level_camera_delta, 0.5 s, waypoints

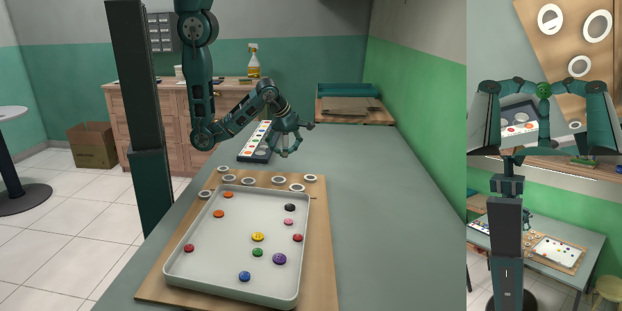R 160 432 961, -1 100 -1, -91 -1 -42, 25, tips 0 -22 137, 17 10 137, -18 10 137. Base. Camera 509, -2 41 91, 100 4 0

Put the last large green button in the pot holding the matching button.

R480500697501450499485t500508496i491494494m509492493 B500500500
